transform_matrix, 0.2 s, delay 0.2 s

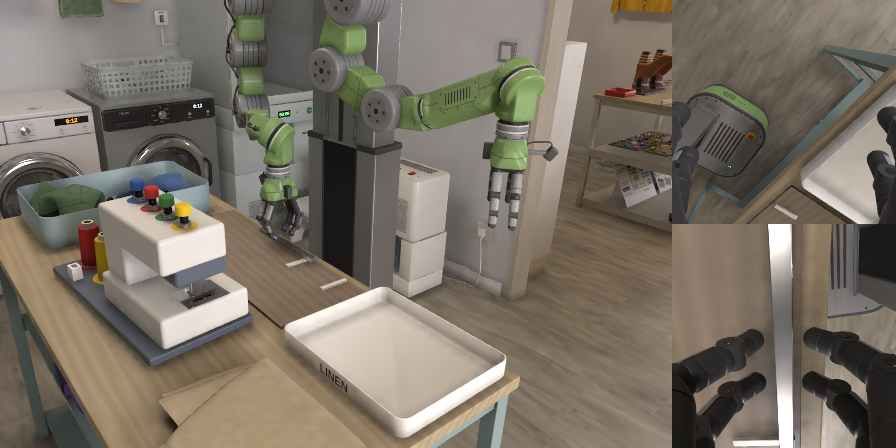R 191 47 814, 1 3 -100, -99 12 0, 27, tips 18 -21 147, 18 22 146, -18 21 146, -18 -22 147. L 46 587 998, 0 0 -100, 84 55 0, 126, tips 18 74 147, 18 -74 147, -18 -74 147, -18 74 147. Base. Camera 1044 1136 1422, -64 -66 -39, -72 69 1
right matrix: -0.117 -0.993 0.006 0.191 -0.993 0.117 0.030 0.047 -0.030 -0.002 -1.000 0.814; gripper: 0.027; thumb: 0.018 -0.021 0.147; index: 0.018 0.022 0.146; middle: -0.018 0.021 0.146; ring: -0.018 -0.022 0.147
left matrix: -0.548 0.836 0.000 0.046 0.836 0.548 -0.002 0.587 -0.001 -0.001 -1.000 0.998; gripper: 0.126; thumb: 0.018 0.074 0.147; index: 0.018 -0.074 0.147; middle: -0.018 -0.074 0.147; ring: -0.018 0.074 0.147
base: 0.000 0.000 0.000

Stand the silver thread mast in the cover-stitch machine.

right matrix: -0.117 -0.993 0.007 0.191 -0.993 0.117 0.034 0.048 -0.034 -0.003 -0.999 0.796; gripper: 0.028; thumb: 0.018 -0.022 0.147; middle: -0.018 0.022 0.146; ring: -0.018 -0.022 0.146
left matrix: -0.548 0.836 0.000 0.046 0.836 0.548 -0.002 0.587 -0.002 -0.001 -1.000 0.998
